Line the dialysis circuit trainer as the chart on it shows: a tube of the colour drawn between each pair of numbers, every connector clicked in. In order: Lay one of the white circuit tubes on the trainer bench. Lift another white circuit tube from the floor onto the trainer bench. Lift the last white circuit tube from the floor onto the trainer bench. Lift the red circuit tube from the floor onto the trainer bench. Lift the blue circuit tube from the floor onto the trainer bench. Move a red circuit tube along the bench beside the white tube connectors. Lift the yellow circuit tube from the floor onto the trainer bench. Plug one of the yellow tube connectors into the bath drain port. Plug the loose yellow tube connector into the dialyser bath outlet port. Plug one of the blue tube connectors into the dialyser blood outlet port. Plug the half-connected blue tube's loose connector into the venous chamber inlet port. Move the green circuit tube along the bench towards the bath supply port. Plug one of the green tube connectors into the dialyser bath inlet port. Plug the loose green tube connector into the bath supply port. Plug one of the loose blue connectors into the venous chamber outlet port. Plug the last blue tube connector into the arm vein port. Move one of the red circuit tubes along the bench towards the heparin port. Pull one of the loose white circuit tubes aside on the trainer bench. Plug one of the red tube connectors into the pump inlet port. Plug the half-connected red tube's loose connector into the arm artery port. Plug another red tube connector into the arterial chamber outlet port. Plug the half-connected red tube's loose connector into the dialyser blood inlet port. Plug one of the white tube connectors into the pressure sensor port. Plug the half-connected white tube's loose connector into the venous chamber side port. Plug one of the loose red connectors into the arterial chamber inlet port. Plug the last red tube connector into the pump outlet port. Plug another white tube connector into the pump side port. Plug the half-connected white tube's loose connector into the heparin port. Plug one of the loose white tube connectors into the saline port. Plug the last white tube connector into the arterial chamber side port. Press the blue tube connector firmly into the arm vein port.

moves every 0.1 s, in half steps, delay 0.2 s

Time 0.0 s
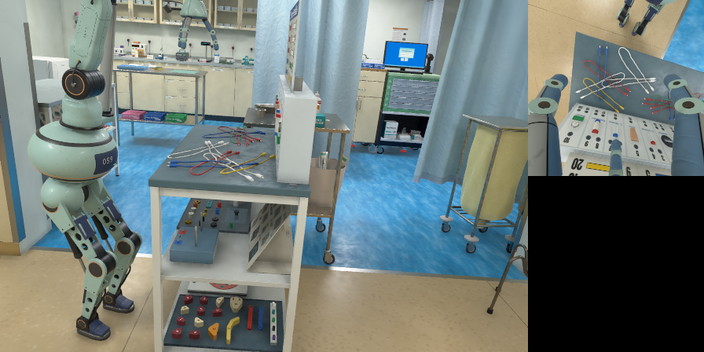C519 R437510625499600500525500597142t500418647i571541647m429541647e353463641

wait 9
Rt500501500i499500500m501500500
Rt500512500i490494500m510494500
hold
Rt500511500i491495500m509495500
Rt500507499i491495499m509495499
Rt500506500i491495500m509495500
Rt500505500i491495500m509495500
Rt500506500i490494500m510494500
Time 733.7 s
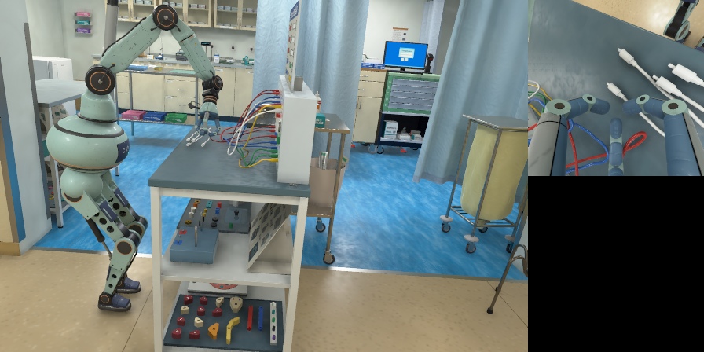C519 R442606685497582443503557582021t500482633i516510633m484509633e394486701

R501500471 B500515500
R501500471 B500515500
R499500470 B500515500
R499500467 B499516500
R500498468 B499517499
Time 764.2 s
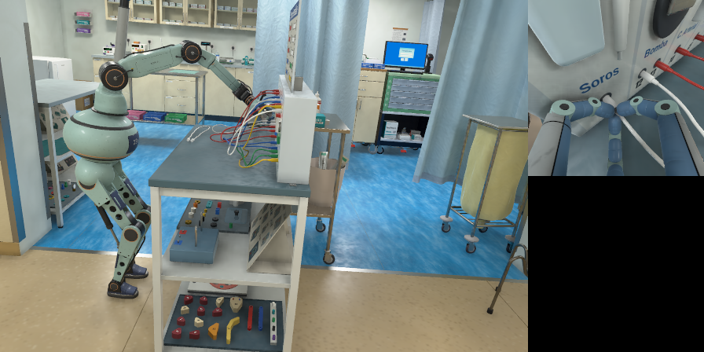C519 R515601757567548444426545450013t500485632i513507632m487507632e410521757

Ri501500500
Rt500497501m501499500
Ri499499500
R500500500t500496502
R497500500
R494498501
R490496503
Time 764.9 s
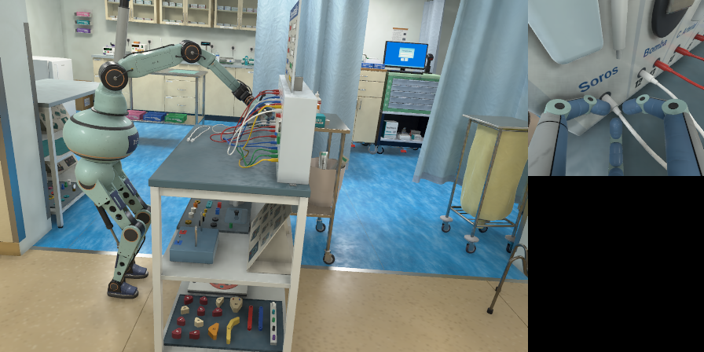C519 R514601757567548444426545450021t500482632i516509632m484509633e409521757

R485496504t500500501
R479492509t500502499
R475486514t500502499
R464478516
R447474512503504500500
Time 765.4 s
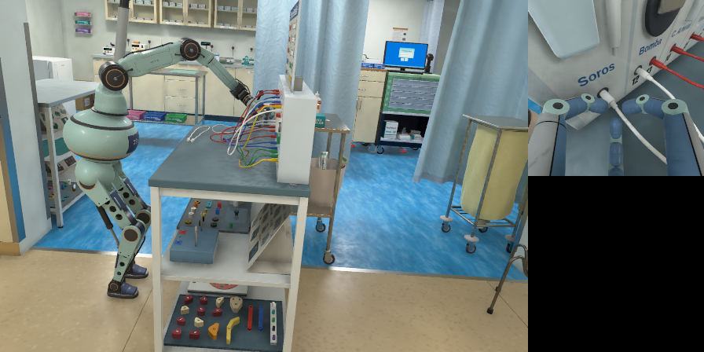C519 R511599759567548444426545450021t500480633i516509632m484509633e407517758

R424468500509516494500
R406468487514528490500
R400476475518536488500
R402486465519542487500
R412492457520546485500
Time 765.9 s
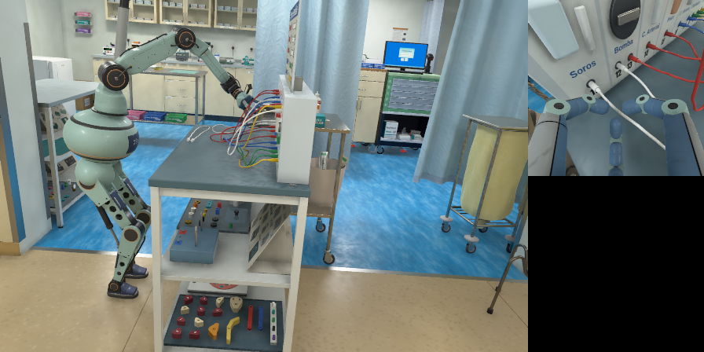C519 R491591758562549439423553464021t500481633i516509632m484509633e398501758

R420496453522546486500
R424500451523546485500
R425504450523548485500
R428506449523548485500
R431506449523548485500
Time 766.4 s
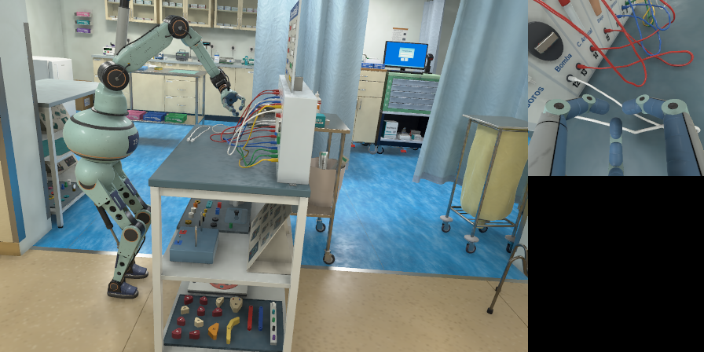C519 R468590746544555429426567507021t500481633i516509632m484509633e392492754

R432508447523548485500
R433510445523548485500
R433512443523548485500
R434512441523546485500
R432516440523546485500
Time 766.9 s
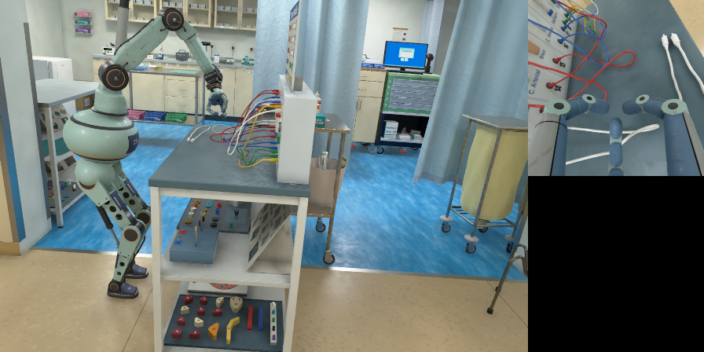C519 R449592732522566428450571550021t500481633i516509632m484509633e388483745

R430518436523544485500
R431522434520540485500
R433526435518536488500
R443532442516530492500
R456534452512522494500
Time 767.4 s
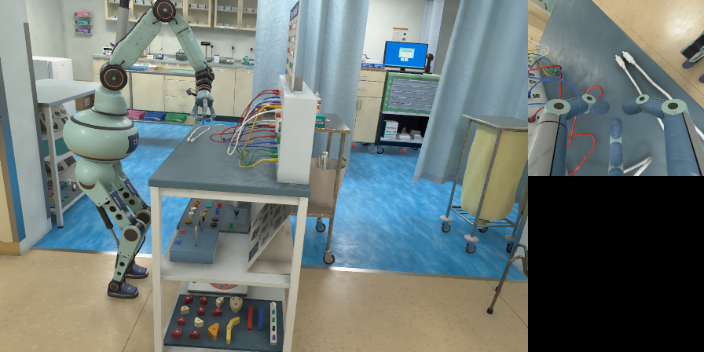C519 R432597717507577436482564575021t500481633i516509632m484509633e383477736

R473530466505512496500
R487526481
R496516492
hold
hold
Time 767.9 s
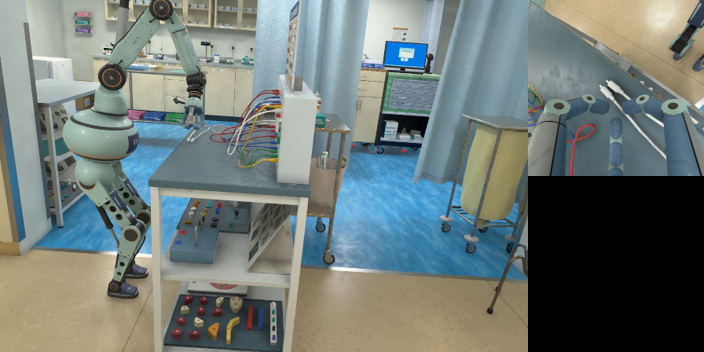C519 R422606705501582443499557582021t500481633i516509632m484509633e384477730

R496502492
R493504483
R490510473500498500500
R489518470
R490524473500498500500
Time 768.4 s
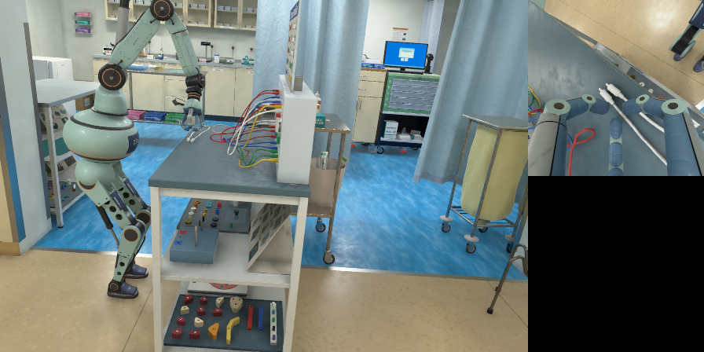C519 R421607703501582442498558582021t500481633i516509632m484509633e384477728

R493530483500498500500
R496528492500498500500
R498526496
R501520498
R500514500
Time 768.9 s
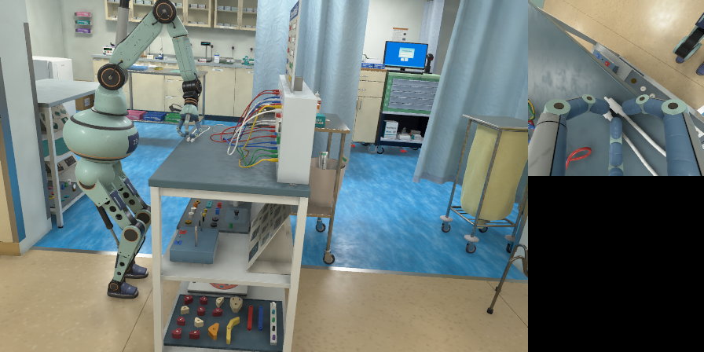C519 R419614698502582443497557582021t500481633i516509632m484509633e390481727

hold
R500506497m499503502
Rm499504502
hold
Rt500505500i496498500m503501502
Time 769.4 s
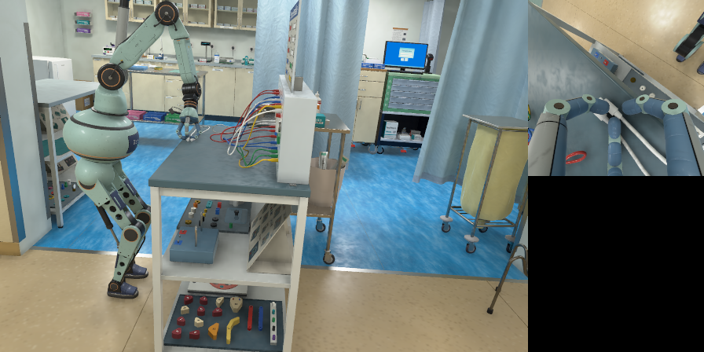C519 R419616698503582443497557582020t500481633i516509632m485506631e390481728

hold
R501506498t500505500i496498500m503500501
R501506498t500504500i496498500m504500501
R501506498t500499500i496498500m504500501
Ri496497500m500503501
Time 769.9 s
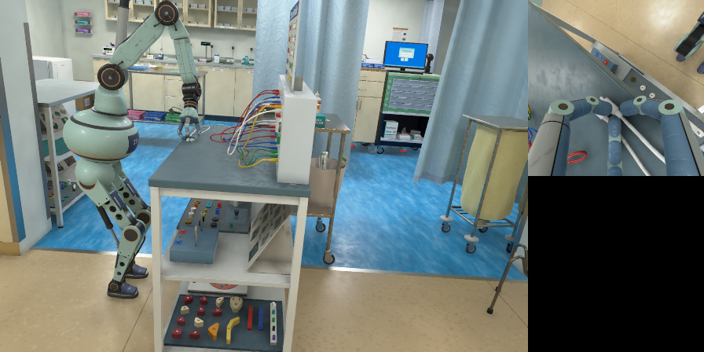C519 R419616698503582443497557582012t500486633i512507632m487505632e391481728

R501506498i496497500
Rt500501500i499500500m501502500
Rt500504498i495498496m506500498
R500498497t500508496i491496492m510497495
R500490497t500510494i488493489m513495492
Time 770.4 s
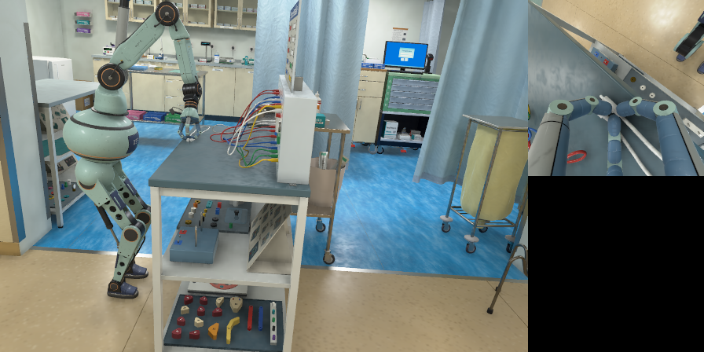C519 R419616698503582443497557582009t500485633i509504633m488504631e391482728

R501480498i487494489
R504472501t500505498i487494490m513496492
R508464506
R511462508
R511468508i486494490m514495491
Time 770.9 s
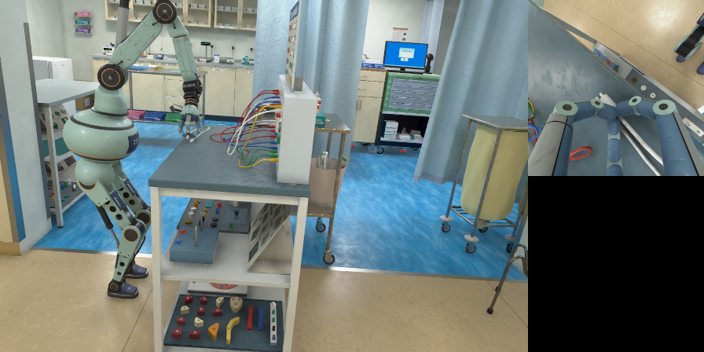C519 R420612698502582443497557582003t500492628i509503632m490502631e388479727

R511476505t500504498
R508488503t500505498i485494489
R502496501
hold
hold
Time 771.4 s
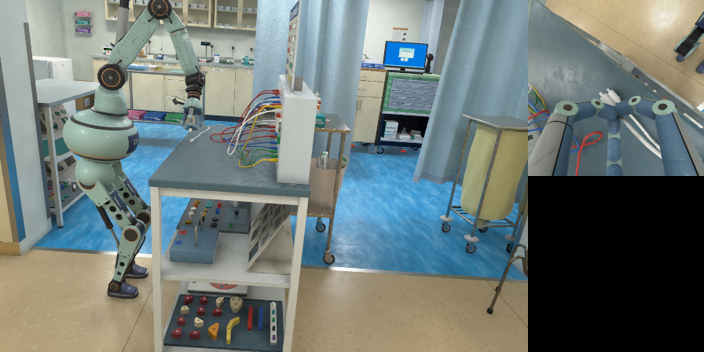C519 R422604699502582443497557582002t500493629i509503633m490502633e383475727

R500486500
R502470501
R502452504500496500500
R504436505500492500500
R507418510500484500500
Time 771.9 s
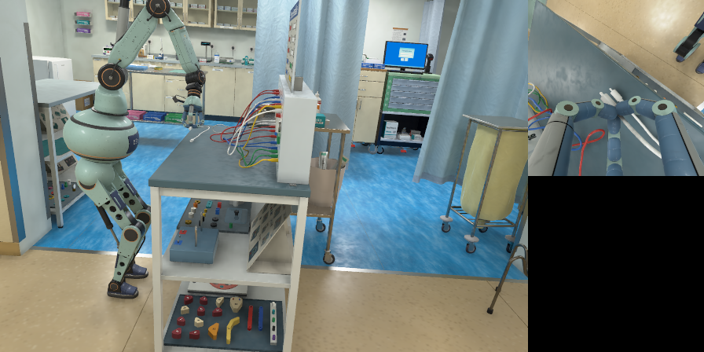C519 R422600700502582443496557582002t500493630i509503634m490502633e378472726

R514404518498476499500
R519398526498470499500
R524402532500468500500
R532406538500464500500
R540414543498462499500t500505497i484493488m515495489
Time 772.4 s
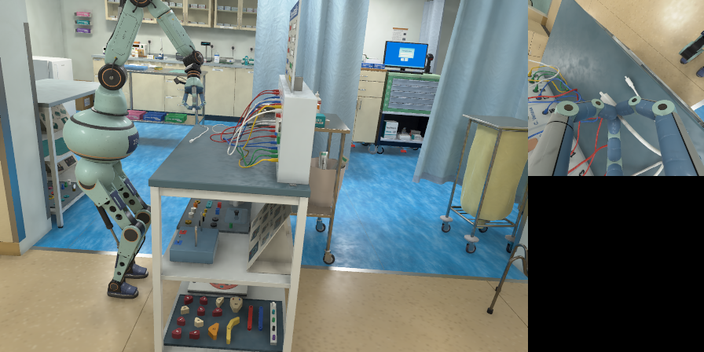C519 R426576705515582444480558579002t500493630i509503634m490502633e356462723

R544420548498460499500
R549428555498458499500
R553440557498458499500
R559450559498458499500
R565458561501456498500
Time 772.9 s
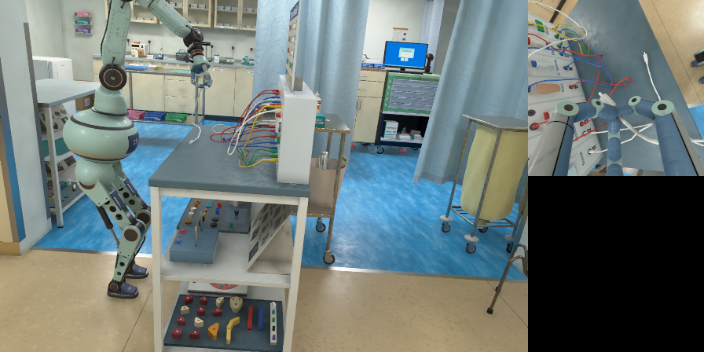C519 R438554718534581453453558566002t500493630i509503634m490502633e346460721

R568466563501454498500
R571478563500456497500
R576488562500458497500
R583498559500458497500
R587506554500458497500
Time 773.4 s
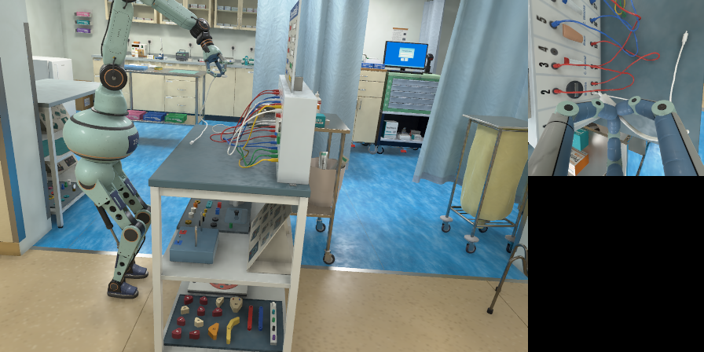C519 R457545735551581470431559542002t500493630i509503634m490502633e352461723

R590516549501458498500
R595522543501460498500
R599528533500464497500
R600530525500468497500
R596528517501472498500
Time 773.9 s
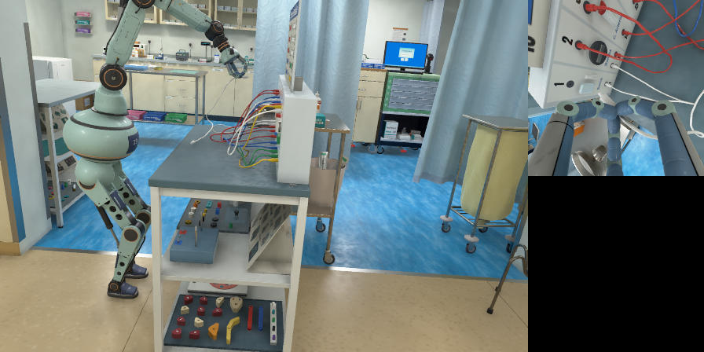C519 R481548750558581490421559513002t500493630i509503634m490502633e370468729

R587522508501478498500
R575514502501486498500
R559510500501492498500
R543506498
R527504497
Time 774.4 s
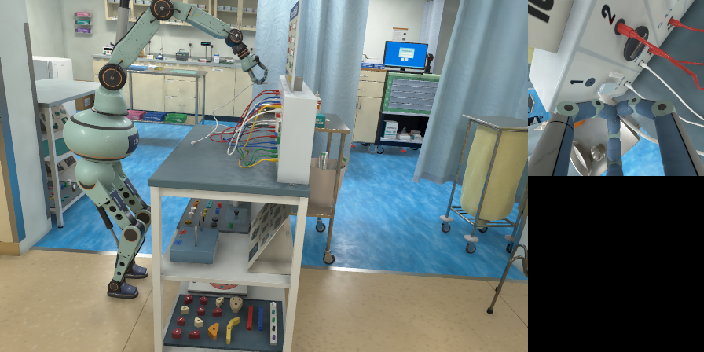C519 R504553754559580502420559496002t500493630i509503634m490502633e387479731

R513502499
hold
R500500500501500498500
hold
hold
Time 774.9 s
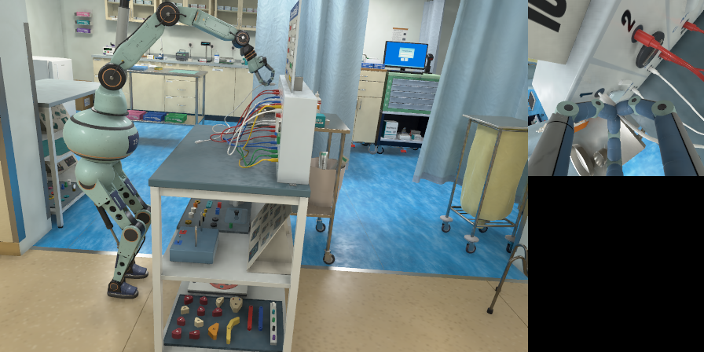C519 R509554754560580503420560496002t500493630i509503634m490502633e390481732

hold
R500502503
R501506506499500502500
R501508508499500504500
R503510510501502506500
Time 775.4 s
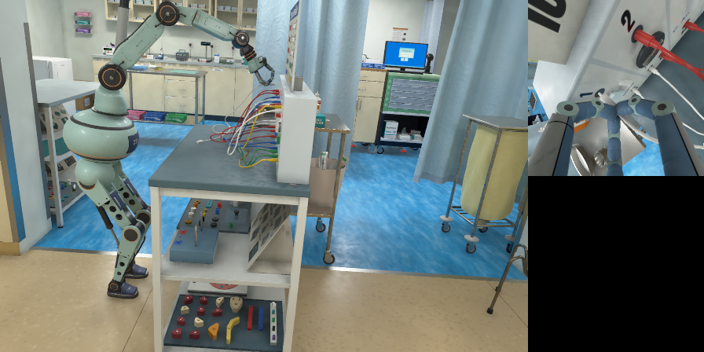C519 R509554754560580503420560496002t500493630i509503634m490502633e390482732

R506512509500502507500
R506512509500502510500
R507508507500504510500
R509506504500502507500
R513504502
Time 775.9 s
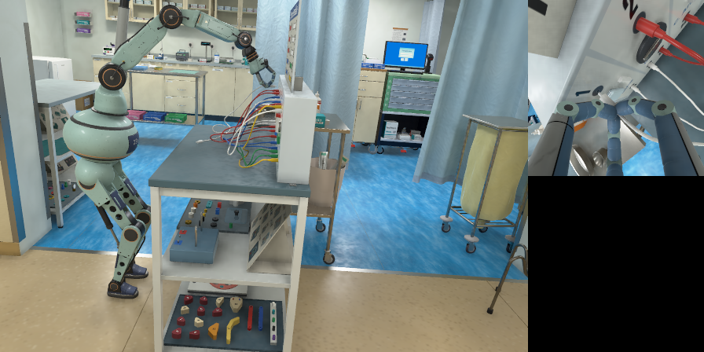C519 R510557757554584502416554498002t500493630i509503634m490502633e394486734

R513502499
R510500500
R507500500500502500500
hold
R504500501500500500500
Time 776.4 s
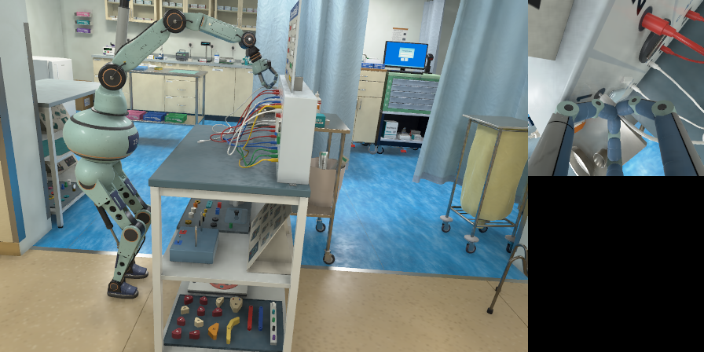C519 R513558757552585502415552498002t500493630i509503634m490503633e397489735

hold
hold
R508502499501502488500
R513504499501504478500
R514502500499502477500
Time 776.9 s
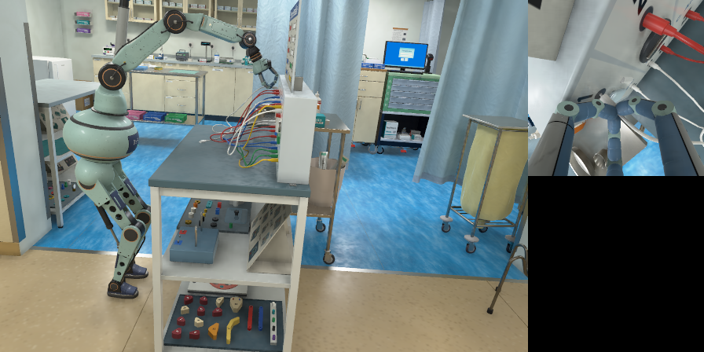C519 R513558757553585501415553498002t500494629i509503634m490503633e396488734

R516500502501500481500
R517500500500500486500
R517500500500500490500
R514502500
hold
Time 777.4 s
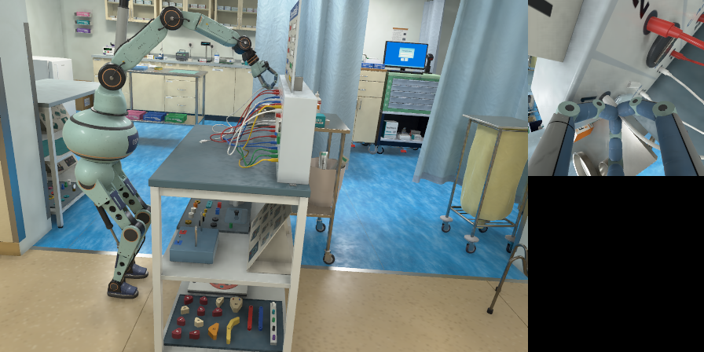C519 R515558757566575500425566500001t500495629i509505634m491505633e394486734

R507502500
R500502500
R497500500
R496500499
hold
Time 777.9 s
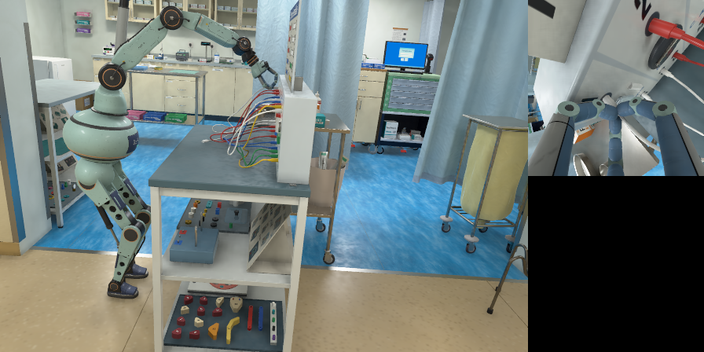C519 R515558757567574500426567500001t500494629i509504634m491504633e393485734

R497500500
hold
hold
Rt500504498i486494489m513495490
R500500500t500498500i494499494m506499494
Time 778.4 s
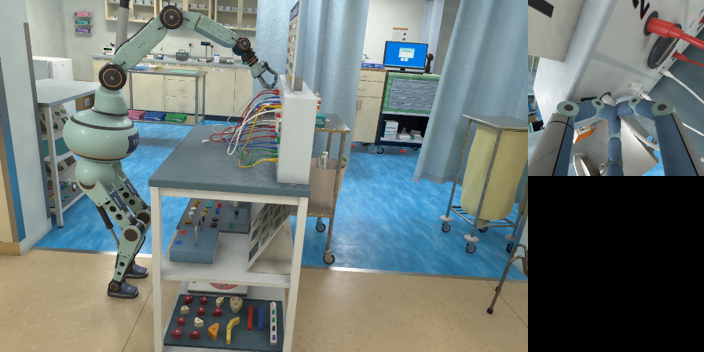C519 R515558757567574501426567500002t500493630i509503634m490503634e393485734

Rt500491502i504504498m497504498
Rt500489503i507506499m494506499
Rt500490503i508507500m493507500
hold
Ri502502500m498502500
hold
Ri499499500m500499500
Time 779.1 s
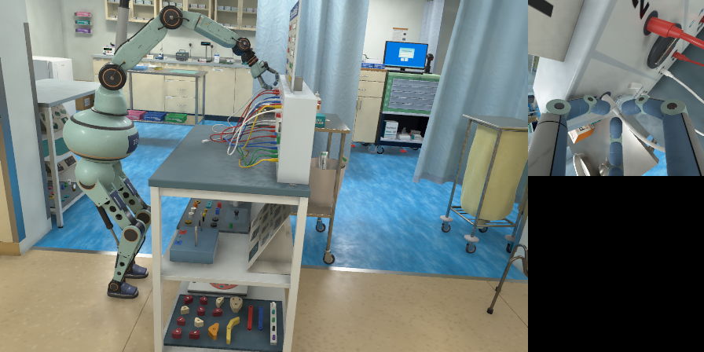C519 R515558757567574501426567500021t500482632i516510633m484510632e393485734

R500500500i500499500
R497498500
R494498501
R490498500
R487496501
R483490500t500501500
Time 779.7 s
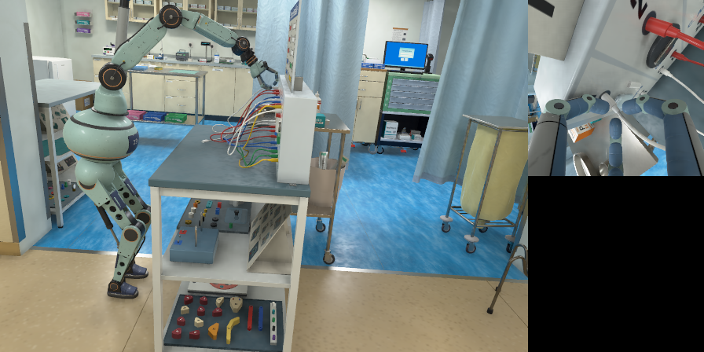C519 R513558757567574501426567500021t500481633i516509633m484509632e392483734

R478484499
R468480500
R453478496
R432480489497502505500
R409486477494504515500
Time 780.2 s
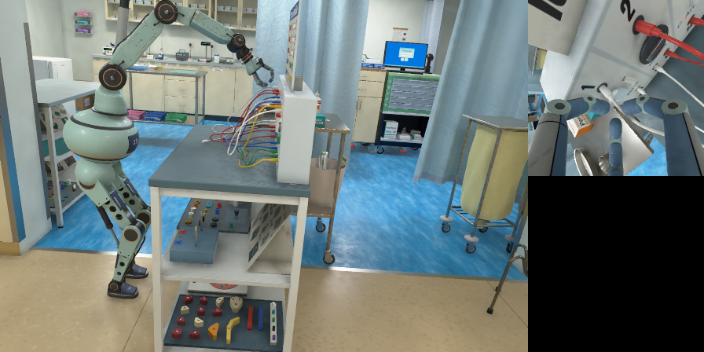C519 R506554757567574501426567500021t500482633i516509633m484509632e385478732

R395496465490508525500
R396508456486510530500
R404522452486510534500
R411532449485510538500
R418538447484512540500
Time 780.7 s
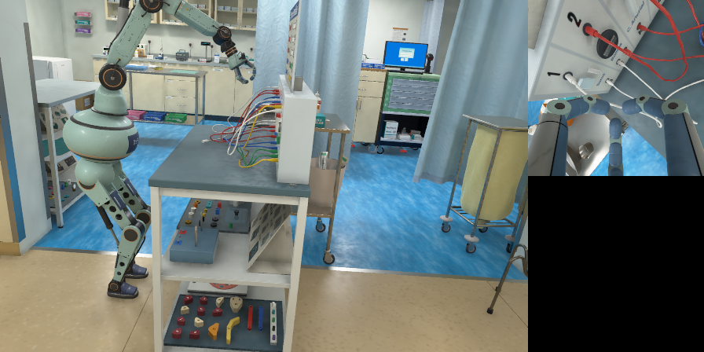C519 R479554746551585489414551499021t500482633i516509633m484509632e370468728

R425544444484514540500
R432552440483512542500
R439560437482512543500
R446566437483512542500
R455572436484514540500
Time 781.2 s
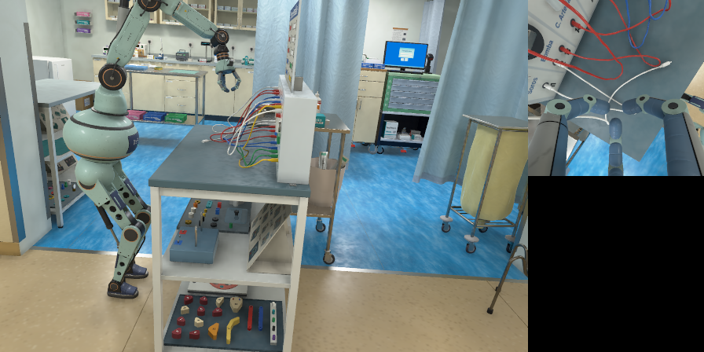C519 R458567730516595471402517504021t500482633i516509633m484509632e373469728

R461578433484512540500
R469582434485510538500
R475586435486510534500
R482586438486510530500
R489584446490508525500
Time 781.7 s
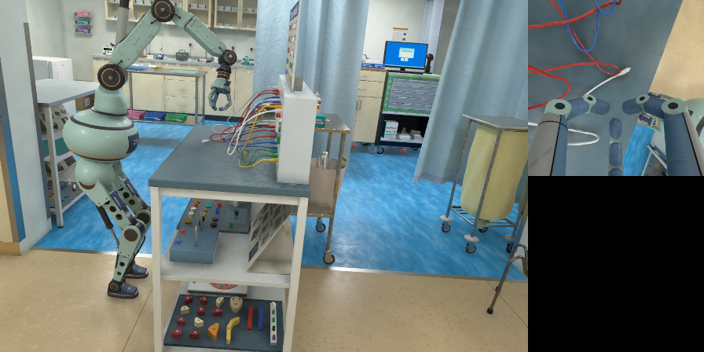C519 R447587712480589459402484514021t500482633i516509633m484509632e390481727

R495574455493506517500
R498556469495504511500
R497542480
R497526490
hold
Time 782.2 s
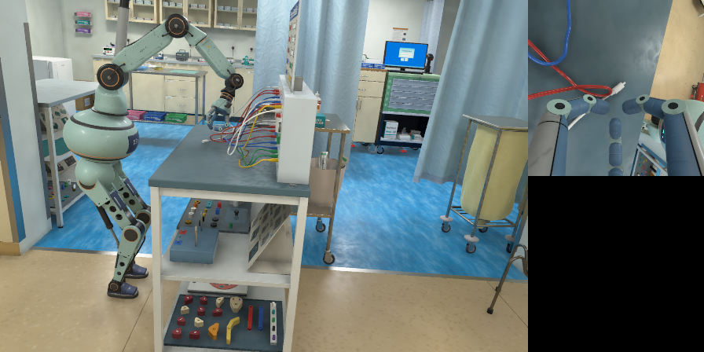C519 R445605702464582455407471521021t500482633i516509633m484509632e404495724

hold
hold
hold
Rt500506504i492496502m508496502
Rt500508504
Ri492496502m508496502
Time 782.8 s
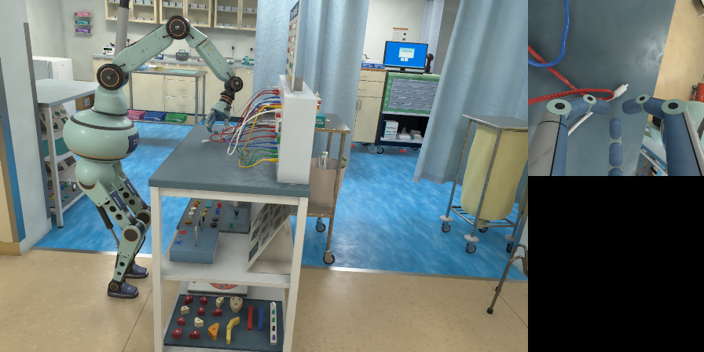C519 R445606701465582455406471521021t500482633i516509633m484509632e404495724

Rt500503502i497498503m504498503
Rt500500502i500500504m501500504
Ri502501505m499501505
Rt500499502i503502505m497502505
Ri503502505m496502505
Ri504502505m495502505
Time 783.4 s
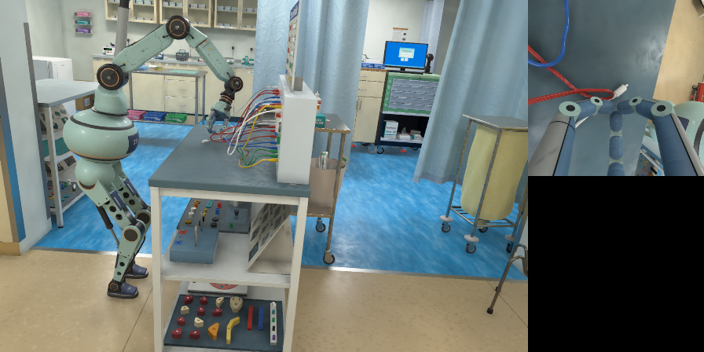C519 R445606701465582455406471521009t500489639i511507641m489506641e404495724

Rt500499501i504502505m495503505
Rt500498502i504502503
Rt500494506
Rt500493506
R500502507
R500506514500502500500
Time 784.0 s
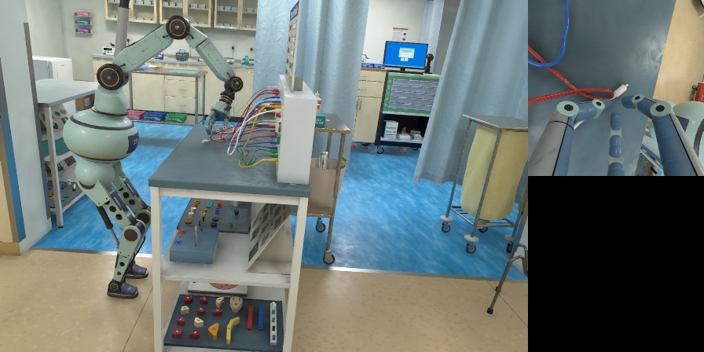C519 R445606701465582455406471521019t500485644i516509646m484509646e404495724

R499514519500504500500
R499518519500506500500
R501520513
R500520507500502500500
R500516503
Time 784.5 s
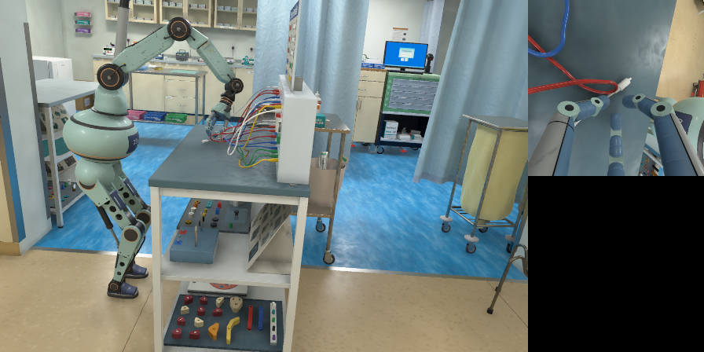C519 R445609705463582456407471524022t500481646i517510646m484510646e406498726

R500510500
R497506500
R495504504
R493502507
R490502507
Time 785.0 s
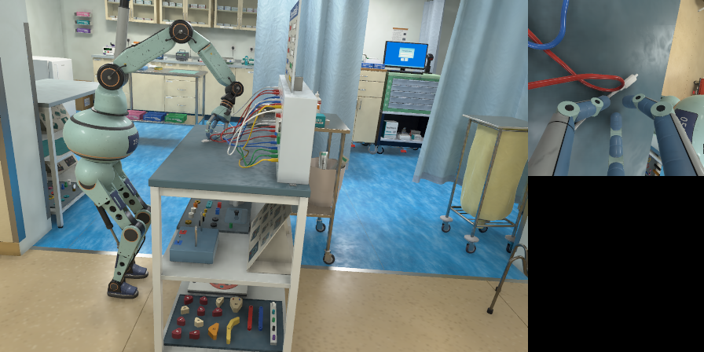C519 R445612706463582456407472524022t500482646i517510646m484510646e406499727

R486504510
R484502513
R481502516
R481504516
R486504512
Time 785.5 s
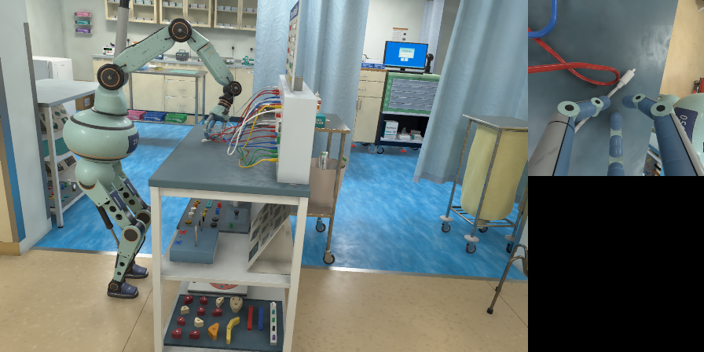C519 R442612708464582456407472524022t500482646i517510646m484510646e405497728

R489502509
R492496504
R497490500502502501500
R502480497502508501500
R503474492500514500500
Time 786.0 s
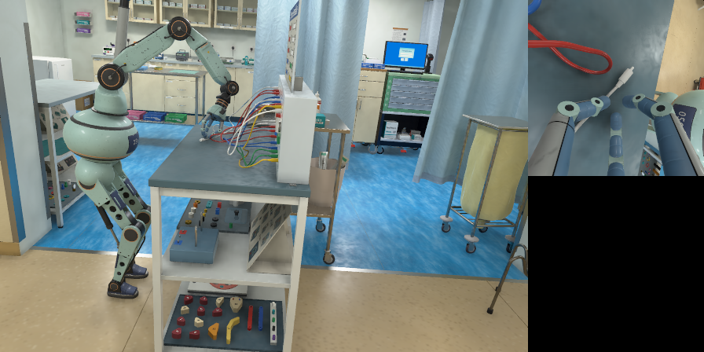C519 R439611711463582456407472524022t500481646i517510646m484510646e404495729

R504476488500518500500
R504482483500520500500
R506488485500516500500
R504492488499510502500
R502496494
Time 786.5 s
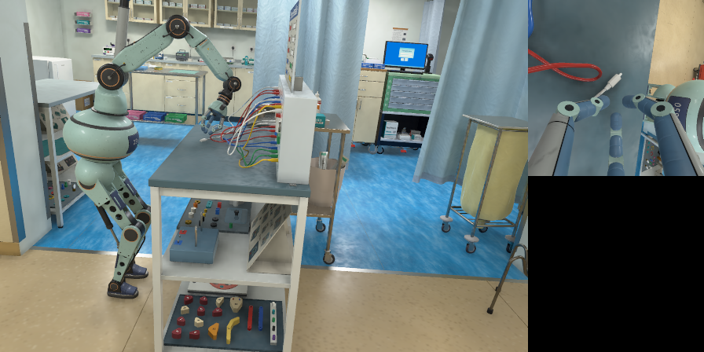C519 R440606708458582462412472537022t500481646i517510646m484510646e403494725

R501500498
hold
hold
hold
hold
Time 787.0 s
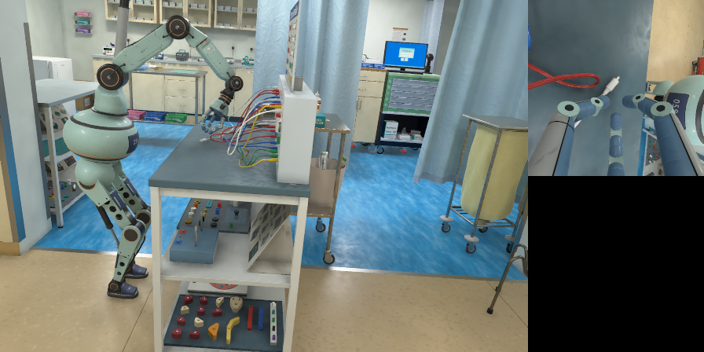C519 R440605707456582463413471540022t500481646i517510646m484510646e404495725

hold
R497502493500498500500t500490499i499500492m500500492
R495504487500496500500t500489493i499500486m500500486
R492508480500492500500t500489487
R492512477500486500500t500494488
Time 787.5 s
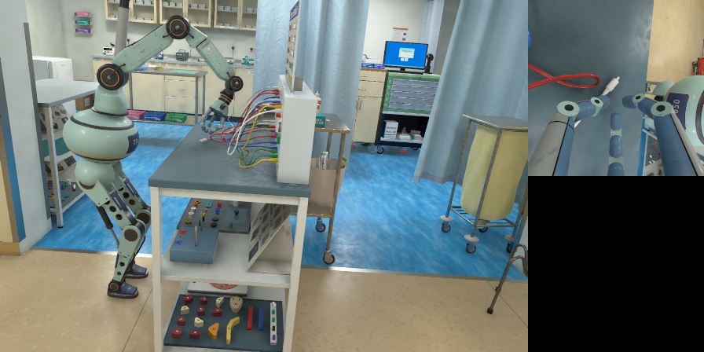C519 R440605706456582462412471539023t500476646i515509643m485509643e404495724

R491520479500484500500t500501492
R493526483501484498500i501500500
R495528489500486500500t500504499
R497526493500490500500t500506500
R498524499t500506500
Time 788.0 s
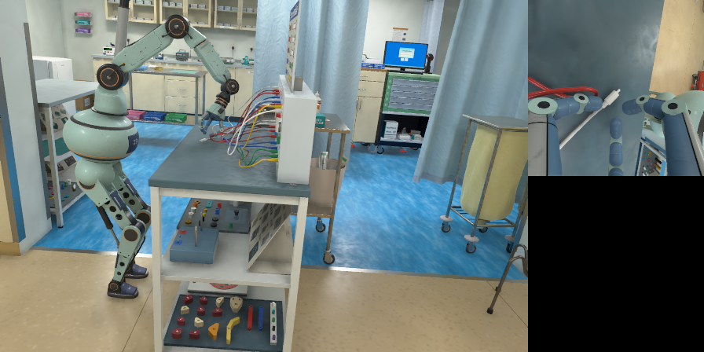C519 R438610700462582458408471528027t500472633i516509633m484509633e404495723

R500520500t500507500
R500514500t500502499i498499499m502499499
R498512499t500505497i492495495m508495495
R497512500t500502499i497498498m503498498
Rt500505499i493496496m506496496
